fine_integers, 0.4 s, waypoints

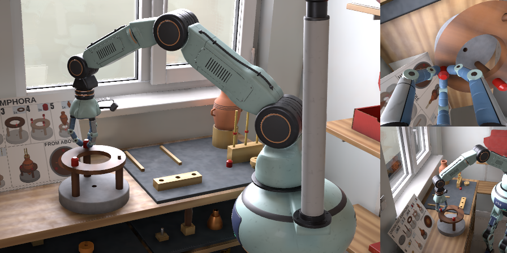R 566 -236 160, -2 1 -100, 28 96 0, 17, tips 0 -16 146, 14 8 146, -15 8 146. Base. Camera 166 1370 830, 4 -94 -35, -100 -6 4
56558,-23569,15960,-4369,-30945,-78,1679,0,-1612,14567,1442,804,14576,-1459,782,14598,0,0,0

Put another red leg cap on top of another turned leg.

56552,-23573,15935,-4369,-30945,-78,3081,0,-2485,14597,2099,1267,14616,-2110,1173,14622,-11,-1,-1
